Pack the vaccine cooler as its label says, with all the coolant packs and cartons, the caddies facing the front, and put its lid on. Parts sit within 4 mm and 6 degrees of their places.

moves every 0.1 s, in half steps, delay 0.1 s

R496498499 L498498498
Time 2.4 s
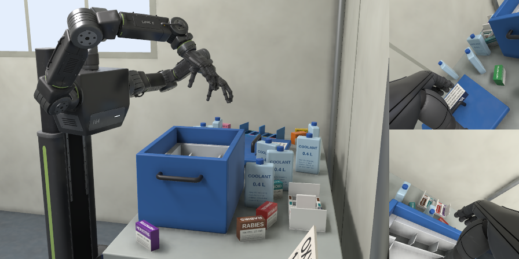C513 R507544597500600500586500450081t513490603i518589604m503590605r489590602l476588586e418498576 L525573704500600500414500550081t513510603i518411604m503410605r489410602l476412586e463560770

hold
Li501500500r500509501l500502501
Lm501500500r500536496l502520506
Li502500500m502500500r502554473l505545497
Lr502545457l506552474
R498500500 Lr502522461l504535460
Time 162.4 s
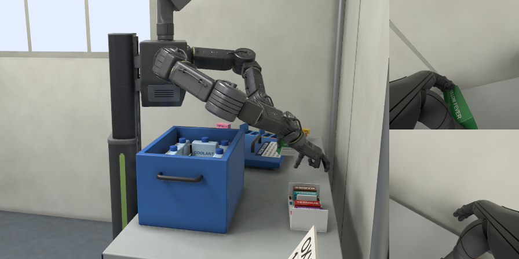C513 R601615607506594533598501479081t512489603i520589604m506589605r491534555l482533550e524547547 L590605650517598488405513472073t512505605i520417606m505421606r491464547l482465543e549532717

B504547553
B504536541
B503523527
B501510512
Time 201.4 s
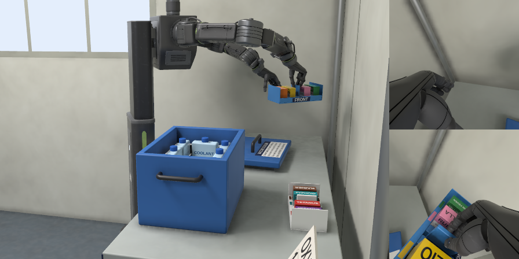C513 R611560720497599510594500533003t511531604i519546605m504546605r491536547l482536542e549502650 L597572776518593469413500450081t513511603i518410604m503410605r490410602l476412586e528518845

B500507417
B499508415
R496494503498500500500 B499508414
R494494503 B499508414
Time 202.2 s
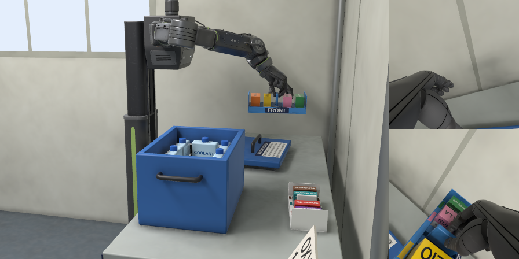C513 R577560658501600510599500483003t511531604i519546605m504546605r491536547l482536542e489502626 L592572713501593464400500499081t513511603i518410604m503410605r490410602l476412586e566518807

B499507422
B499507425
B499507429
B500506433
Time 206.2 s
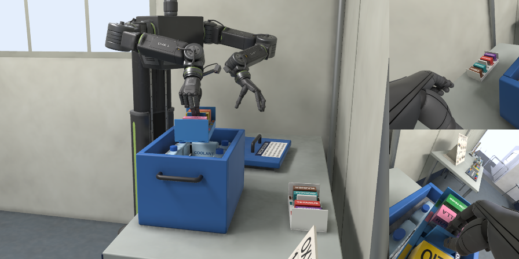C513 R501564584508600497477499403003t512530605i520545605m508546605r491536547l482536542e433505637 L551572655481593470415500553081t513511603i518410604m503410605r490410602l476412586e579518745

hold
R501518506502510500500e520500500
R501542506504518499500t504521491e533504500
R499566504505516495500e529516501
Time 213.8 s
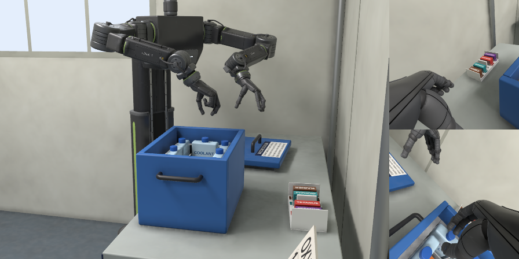C513 R511570618499600503600501492021t513523604i520556605m505556605r492534555l482532550e420505639 L551572655481593470415500553081t513511603i518410604m503410605r490410602l476412586e579518745

R509500539500454498500
R511502537500454500500
R511502537498454500500
R511504537498454500500
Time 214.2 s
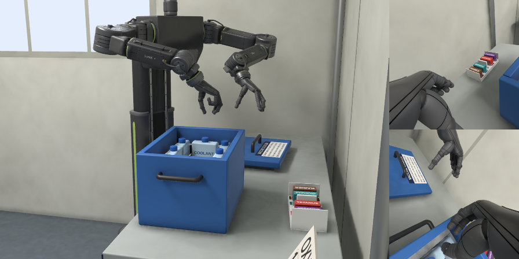C513 R513570624499600502598500520021t513523604i520556605m505556605r492534555l482532550e422507638 L551572655481593470415500553081t513511603i518410604m503410605r490410602l476412586e579518745

R511504537498454498500e528512497
R509508535500454498500e534510496
R508510533500454498500
R508516531500454498500
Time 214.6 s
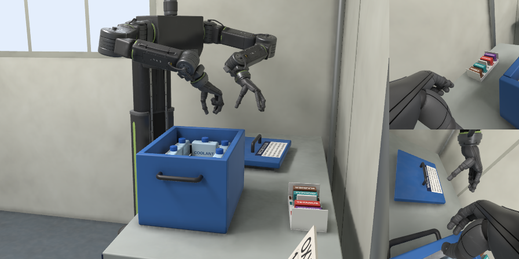C513 R515571630500600501588500547021t513523604i520556605m505556605r492534555l482532550e426509638 L551572655481593470415500553081t513511603i518410604m503410605r490410602l476412586e579518745

R507518527500456500500
R506520521500462500500
R503516514500472500500
R501510508498484500500
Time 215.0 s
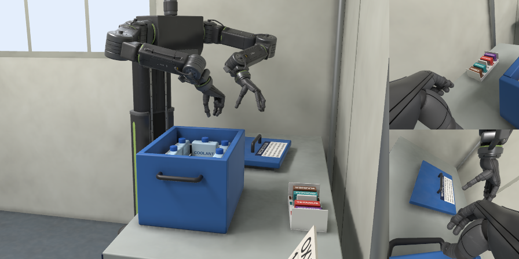C513 R516575634500600501573499569021t513523604i520556605m505556605r492534555l482532550e433513638 L552572655481593470415500553081t513511603i518410604m503410605r490410602l476412586e579518745

hold
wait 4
R498500502
hold
R498500502
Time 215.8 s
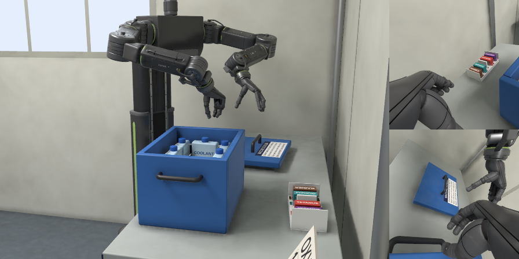C513 R516576634500600500571500571021t513523604i520556605m505556605r492534555l482532550e434513638 L551572655481593470415500553081t513511603i518410604m503410605r490410602l476412586e579518745

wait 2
B501498501
B504494505
B509487511
B514480517
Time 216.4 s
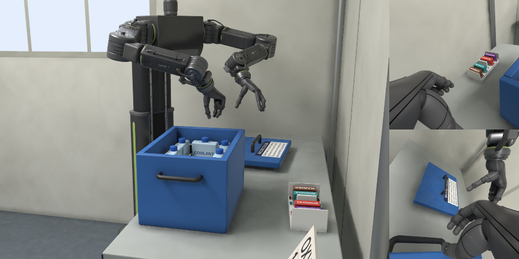C513 R517576634500600500570500571021t513523604i520556605m505556605r492534555l482532550e434513636 L552572655481593469415500553081t513511603i518410604m503410605r490410602l476412586e579518745

B519473522
B523467527
B527461532
B531457536
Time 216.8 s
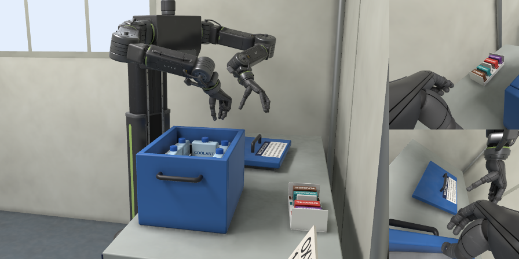C513 R522576624499600500566500575021t513523604i520556605m505556605r492534555l482532550e439514622 L556572648483593468412500547081t513511603i518410604m503410605r490410602l476412586e577518739

B535453539
B537449543
B539446546
B541444547
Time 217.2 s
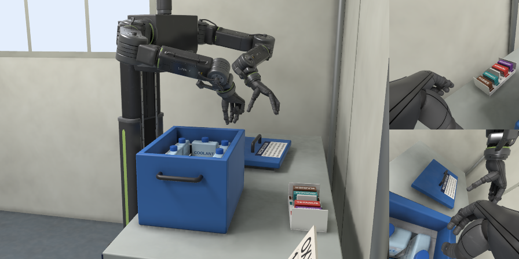C513 R534576605500600500555500584021t513523604i520556605m505556605r492534555l482532550e455514588 L565572633488593466406500535081t513511603i518410604m503410605r490410602l476412586e573518725

B542442548
B543442548
B543443548
B541444547
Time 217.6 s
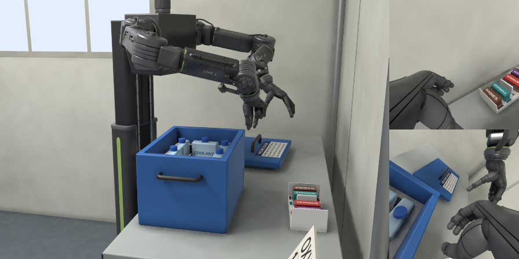C513 R548576589500600500544500590021t513523604i520556605m505556605r492534555l482532550e469514566 L575572620492593465403500523081t513511603i518410604m503410605r490410602l476412586e572518714

B539446546
B537448543
B535452540
B532456537
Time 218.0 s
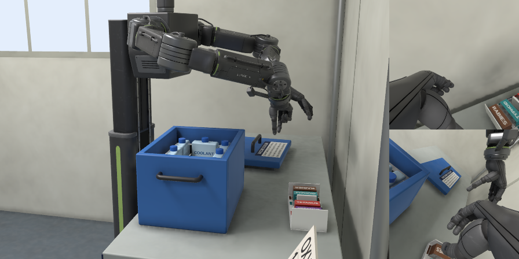C513 R566576573499600500531500595021t513523604i520556605m505556605r492534555l482532550e490513540 L588572608497593465400500510081t513511603i518410604m503410605r490410602l476412586e572518701

B528461533
B524467528
B519473522
B514479517
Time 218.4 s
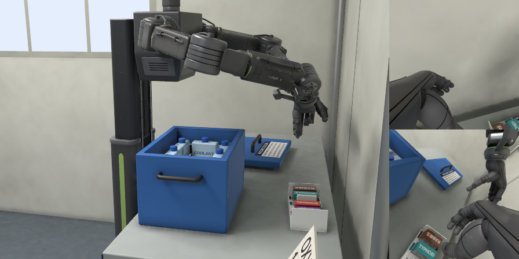C513 R580576564499600500522500598021t513523604i520556605m505556605r492534555l482532550e508513523 L598572601500593465400500500081t513511603i518410604m503410605r490410602l476412586e574518692

B510486512
B505493506
hold
hold
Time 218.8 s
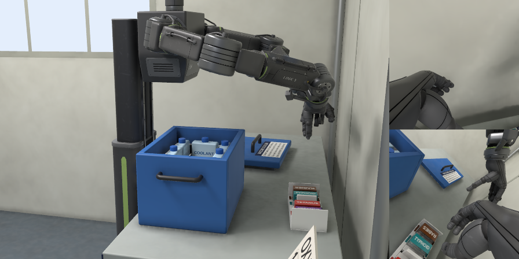C513 R586576561499600500518500598021t513523604i520556605m505556605r492534555l482532550e515513517 L603572598502593465400500496081t513511603i518410604m503410605r490410602l476412586e574518689

hold
hold
hold
hold
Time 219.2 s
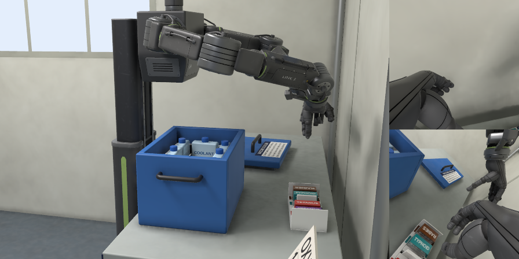C513 R585576561500600500518500598021t513523604i520556605m505556605r492534555l482532550e515513517 L602572599502593464400500496081t513511603i518410604m503410605r490410602l476412586e574518688

hold
hold
R503520506
R507544507
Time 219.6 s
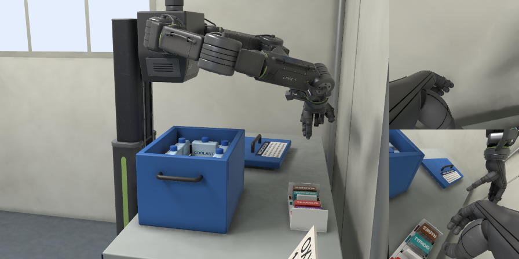C513 R585576561500600500518500598021t513523604i520556605m505556605r492534555l482532550e516514517 L602572599502593464400500496081t513511603i518410604m503410605r490410602l476412586e574518688

R507576507
R507596505500498500500
R503610504e520556533
R501614504500498498500e525558538
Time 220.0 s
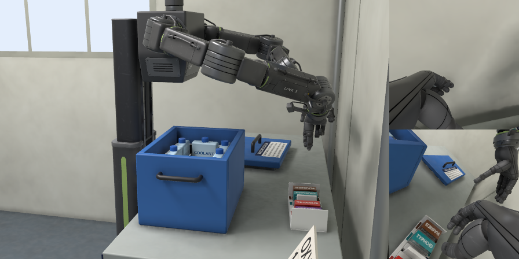C513 R587587562499600500518500598021t513523604i520556605m505556605r492534555l482532550e518520520 L602572599502593464400500496081t513511603i518410604m503410605r490410602l476412586e574518688

R498614502
R498608502
R496592503
R496568503
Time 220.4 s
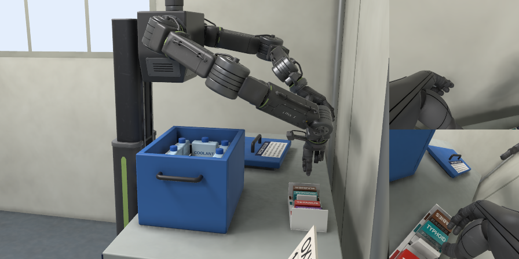C513 R587607562499600501517500599021t513523604i520556605m505556605r492534555l482532550e521530527 L602572599502593464400500496081t513511603i518410604m503410605r490410602l476412586e574518688

R498540500
R498516500
hold
hold
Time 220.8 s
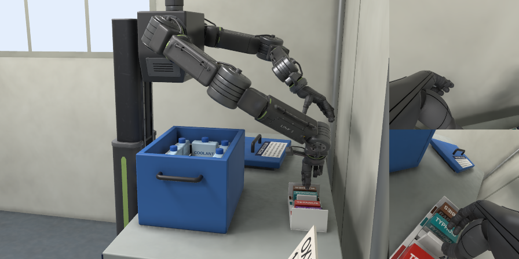C513 R587617562500600500517500599021t513523604i520556605m505556605r492534555l482532550e522536531 L602572599502593464400500496081t513511603i518410604m503410605r490410602l476412586e574518688

R498518502498498498500
R500538502t500501500i500498500m500499500
R498550502t500504499m500498499
R498548500t500501500m500499500
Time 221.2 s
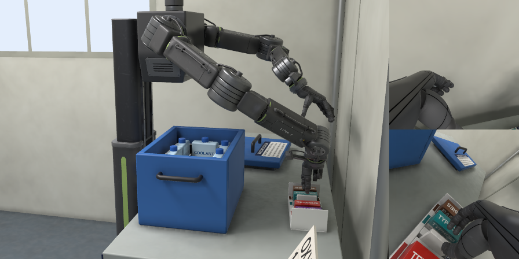C513 R587622562500600500516500599019t513524604i520555605m505555605r492534555l482532550e524539535 L602572599502593464400500496081t513511603i518410604m503410605r490410602l476412586e574518688

R498532500t500504499i499498499m500498499
Rt500499501i499500500m500500501
Rt500502500i499498500m500499500
Rt500507498i500496499m500498499r500500498l500501498
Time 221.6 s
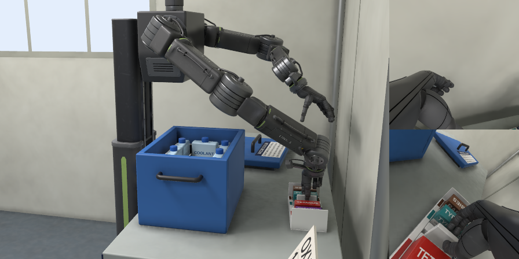C513 R588626562500600500516500599015t513526604i519554605m505553604r492534555l482532550e524542538 L602572599502593464400500496081t513511603i518410604m503410605r490410602l476412586e574518688

Rt501515496i499491498m500494498l501500498
Rt502517494i499491497m500492497r500500498l501500498
Ri499493498m500494498r500500498l501500498
Rt501513495i499492497m500494498r500500498
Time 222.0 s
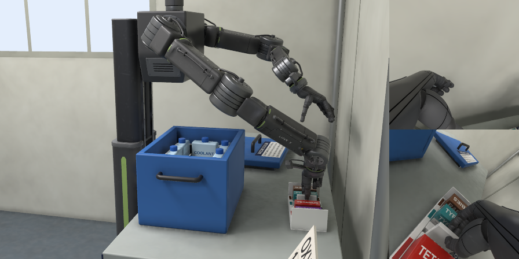C513 R588626562500600499516500599004t513533602i519549604m505549603r492534552l483533547e524542538 L602572599502593464400500496081t513511603i518410604m503410605r490410602l476412586e574518688

Rr500500498l500500498
Ri499491497m499494498r500500498l500500498
Rt501514495m499493498r500500498
Rr500500498l500500498
hold
R496496501t502516493i499491497m500493497r500501498l500501499 L497498505t500492501i500503501m500503500r500503500l500502501
R498476500500504500500 L495498525502498500500t500487501i500508501m500509500r500509500l500506503
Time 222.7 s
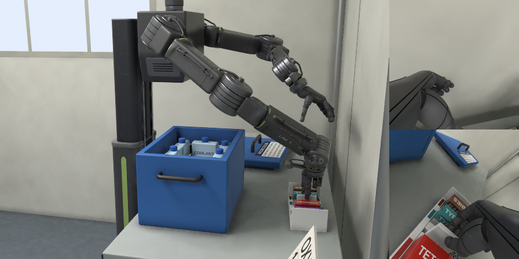C513 R587626562500600499516500599003t513533603i519548604m505549604r492534549l482533544e524542538 L602572599502593464400500496081t513509603i518411604m503411605r490410602l476413586e574518688

R498454500500510500500e491466463 L490498555506496501500t500484501i500512501m500512500r500512500l500508504
R500428502500524500500 L484500586508494500500t500487500i500513500m500512500r500511500
R498412502500536500500i498490496m500491496r500501499l500501499 L480500612512492500500t500487500i500512500m500512500r500511500l500506503e492474577
R496406503500544500500 L477502624513492502500t500493500i500512500m500512500r500511500l501509502e489456583
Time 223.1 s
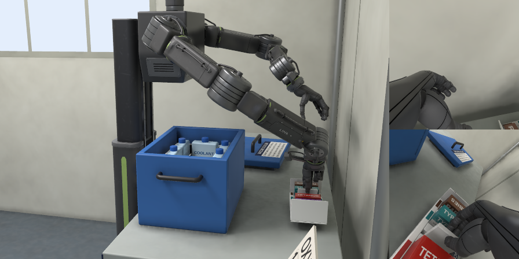C513 R588617561500600499527501596003t513533603i520548605m505549604r492535548l482534544e521534529 L600572611503595468400501493054t513492604i518426605m503425605r490424602l476421590e573516698

R496406501500546500500 L478504630514492501500t500493500i500511500m500512500r500511500l501511502e486440586
R496408499502546500500 L478508632515492503500t500495500i500505500m500505500r500505500l500511501e477452586
R498408498502548500500 L478510632515490503500i500504500m500505500r500505500l500505500e468470591
R498408498502548500500 L478516630515490503500t500497500m500501500r500504500l500504500e460488593
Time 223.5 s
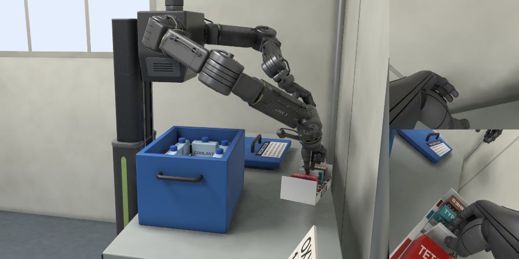C513 R587601561500600499553501585003t514533603i520548605m506548604r492535547l482535543e515522519 L597574634503597476401500488037t513485604i518435605m503435605r490434602l477433592e569508714

R499408496500548500500 L478520630515490503500t500501500m500502500r500502500l500501500e454496590
R499410496500548500500 L477526628515492503500t500498500i500502500r500502500l500502500e449496587
R499410494500548500500 L479532626514492501500t500493499i500504499m500502499
R499410492502548502500 L478544622513492504500t500499500i499500500m500501500
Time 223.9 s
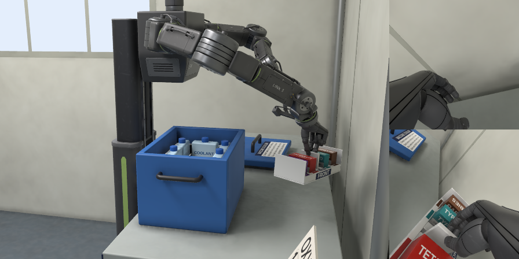C513 R588586560500600498575501566003t514533603i520548605m506548604r492535547l482535543e512509514 L593578656503599484402500483032t513483604i518439605m503437605r490437603l477435592e560507730

R498410488502548502500 L479552618513490504500i500499500
R499412486500548502500 L480566610515490503500
R499412482500548500500 L482578599514490501500t500502500
R500414478500548500500 L485592580515492503500
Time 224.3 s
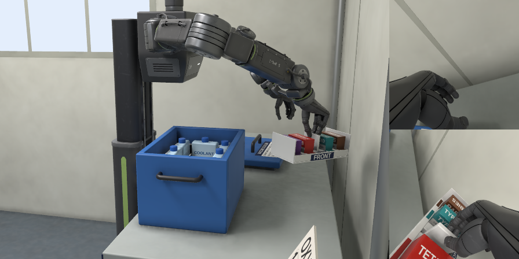C513 R588573558499600499589501546003t514533603i520548605m506548604r492535547l482535543e508503512 L590587673502600491403500478033t513483604i518438605m503438605r490437603l477435592e552510738

R501416471500548500500 L489600561513492504500
R501420461500548500500 L493592538511492502500
R501430453500548500500e485472497 L496574521508494500500
R501456443500548500500 L496544509
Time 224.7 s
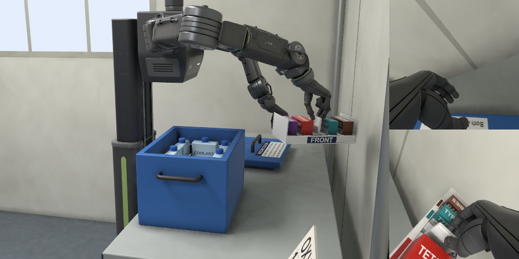C513 R588558551499600499599501514003t514533603i520548605m506548604r492535547l482535543e502497510 L588605684500600499404500473034t512484604i518438605m503438605r490437603l477435592e551517738

R499484441500546500500 L496520503
R500510455500538500500
R498524476500530500500
R499520492
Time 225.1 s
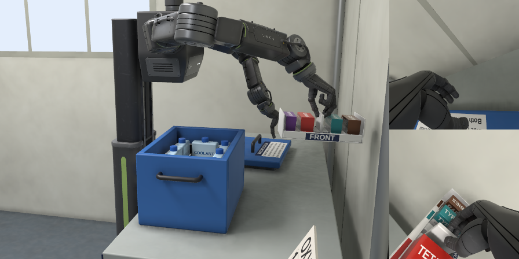C513 R589558543499600500600501492003t514533603i520548605m506548604r492535547l482535543e501496509 L588608684500600500404500472034t512484604i518438605m503438605r490437603l477435592e551518737

R498510500
hold
hold
hold
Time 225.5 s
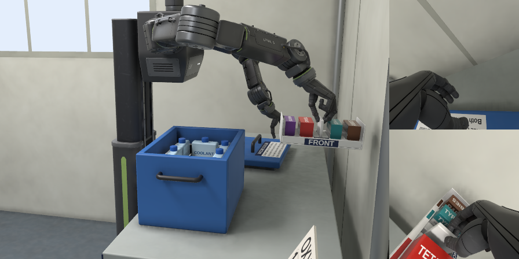C513 R589560542499600500599501487003t514533603i520548605m506548604r492535547l482535543e502497509 L588608684500600500404500472034t512484604i518438605m503438605r490437603l477435592e551518737

hold
hold
B499502498
Ri498491497m498491495r499501499 B494506494
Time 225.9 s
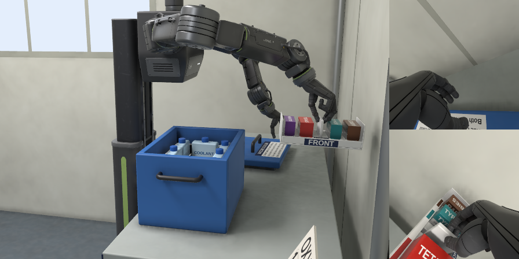C513 R589560542499600500599501487003t514533603i520548605m506548604r492535547l482535543e502497509 L588608684500600500404500472034t512484604i518438605m503438605r490437603l477435592e551518737

B488512488
B482519481
B477526474
B471531468
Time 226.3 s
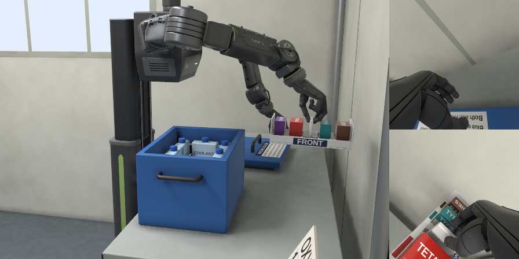C513 R578560545499600500598501482003t514533603i519549605m504547604r491536547l482535543e489497517 L586608687500600500403500478034t512484604i518438605m503438605r490437603l477435592e552518742

B466536463
B463541459
B460546455
B457549451
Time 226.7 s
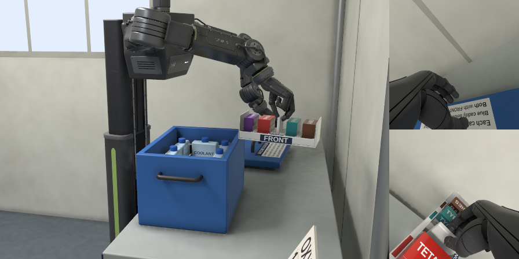C513 R556560553499600500595501470003t514533603i519549605m504547604r491536547l482535543e464497536 L580608693500600500401500489034t512484604i518438605m503438605r490437603l477435592e553518752

B455551449
B454553448
B453553447
B453553447
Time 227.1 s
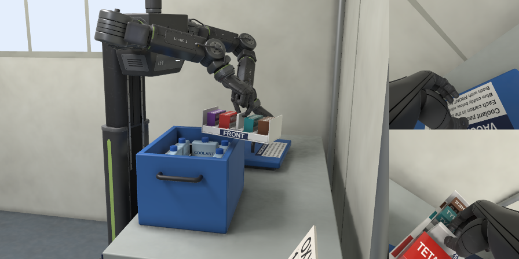C513 R529560568499600500589501455003t514533603i519549605m504548604r491536547l482535543e436497565 L575608702500600500400500505034t512484604i518438605m503438605r490437603l477435592e557518764

B455551449
B457549451
B459546454
Rt500516493i499490496 B462543458
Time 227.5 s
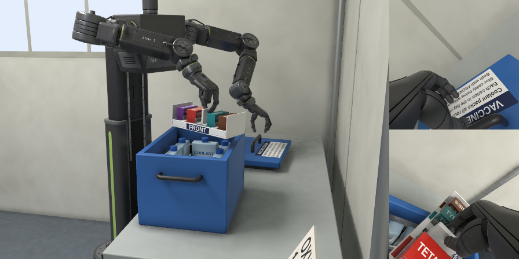C513 R506560586499600500582501443003t514533603i519549605m504547604r491536547l482535543e414497596 L571608712500600500402500520034t512484604i518438605m503438605r490437603l477435592e563518775

B466538462
B470532467
B475526473
B481521479
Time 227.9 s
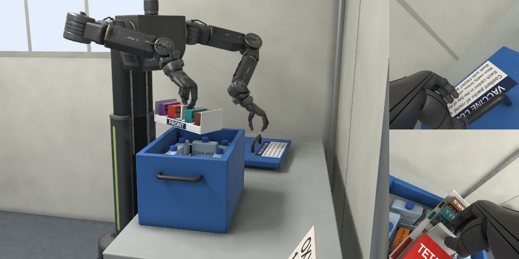C513 R492560600499600500576501435003t513533603i519548605m504548604r491536547l482535543e401497619 L569608719500600500404500530034t512484604i518438605m503438605r490437603l477435592e567519783

B487514485
B493507492
R498496498
hold
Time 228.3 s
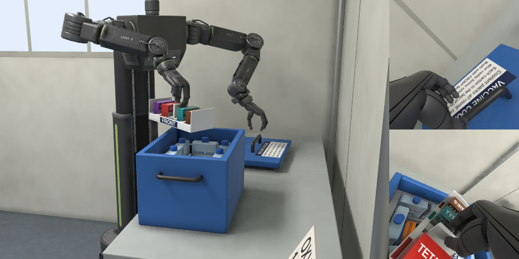C513 R488560604499600500574501433003t513533603i519548605m504548604r491536547l482535543e398497626 L569608720500600500405500532034t512484604i518438605m503438605r490437603l477435592e569519784

hold
hold
hold
hold
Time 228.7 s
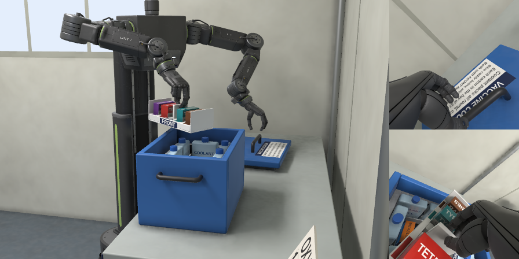C513 R488560603499600501574501433003t513533603i519548605m504548604r491536547l482535543e398497626 L569608720500600500405500532034t512484604i518438605m503438605r490437603l477435592e569518784

hold
hold
R498470500500508500500
R498440502500516500500
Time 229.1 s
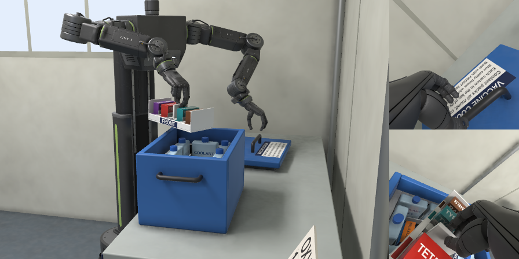C513 R488559603499600501573501432003t513533603i519548605m504548604r491536547l482535543e398497626 L569608720500600500405500532034t512484604i518438605m503438605r490437603l477435592e569518784

R500404502498528498500
R502384500498536498500
R507370495498540498500e523448502
R510366486498540500500e537438503
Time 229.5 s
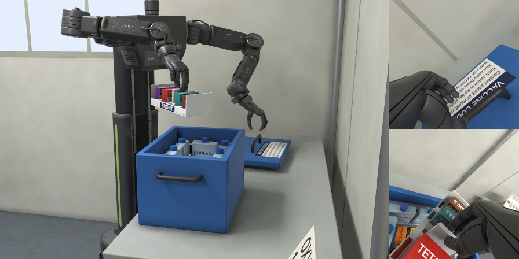C513 R488542602500600500559500419003t513533603i519548605m504548604r491536547l482535543e398491627 L568608720500600500405500532034t512484604i518438605m503438605r490437603l477435592e569518784

R520372474498540500500e550424507
R529386460498542500500e567414512
R542436443498542498500e586422512
R550492430498542498500t500515494i499490496e599454508
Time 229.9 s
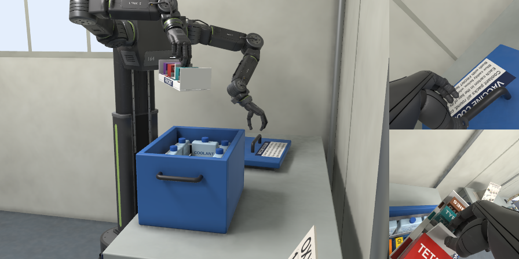C513 R492524597500600500540500408003t513533603i519548605m504548604r491536547l482535543e405481628 L569608720500600500405500532034t512484604i518438605m503438605r490437603l477435592e569519784

R545554435496542499500e595496498
R533594449496542499500e586528492
R519618470496542499500e575544490
R509626484496540499500e570552491
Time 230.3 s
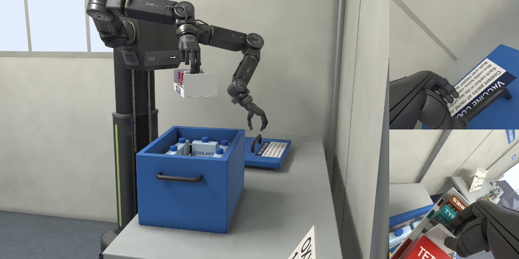C513 R501537586500600498513498401003t513532604i520547605m504548604r491536547l482535543e423479628 L569608720500600500405500532034t512484604i518438605m503438605r490437603l477435592e569519785

R505626493496540501500t500517493m501492496e566560494
R502622498498538500500e564562496
R500604500498532500500e557556500
R498580500498526498500
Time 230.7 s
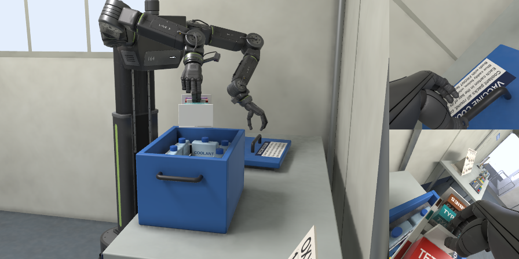C513 R502558585499600497490497401003t512532604i520547605m506548604r491536547l482535543e434489627 L569608720500600500405500532034t512484604i518438605m503438605r490437603l477435592e569518785

R498544500
R496516503
Rt502517493m498492496
hold
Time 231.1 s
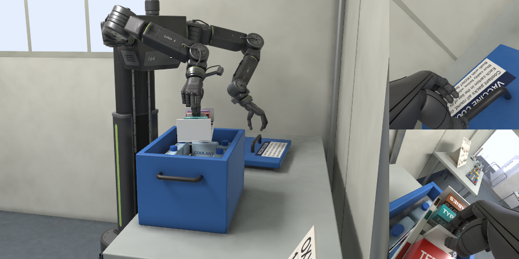C513 R502564584499600497483497401003t512532604i520547605m506548604r491536547l482535543e436492627 L569608720500600500405500532034t512484604i518438605m503438605r490437603l477435592e569518785

hold
hold
hold
hold
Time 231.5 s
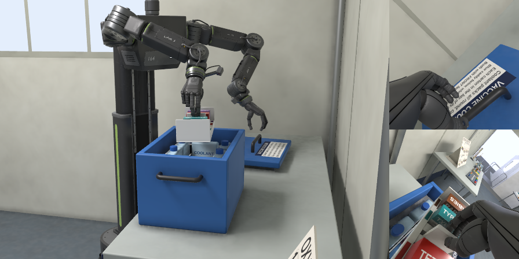C513 R502564584499600497483497401003t512532604i520547605m505548604r491536547l482535543e436492627 L569608720500600500405500532034t512484604i518438605m503438605r490437603l477435592e569518785

R496494501
hold
hold
hold
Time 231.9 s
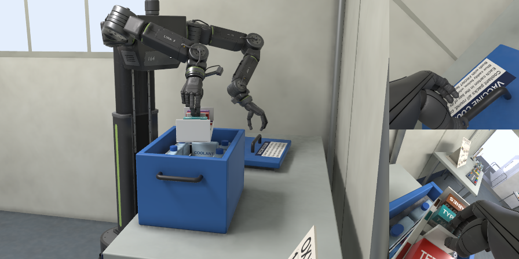C513 R501564584499600497483497401003t512532604i520547605m505548604r491536547l482535543e436492627 L569608720500600500405500532034t512484604i518438605m503438605r490437603l477435592e569518785

R498504502500508502500t503517493
R498514502500516502500
R498526502502524502500
R496534503502524500500
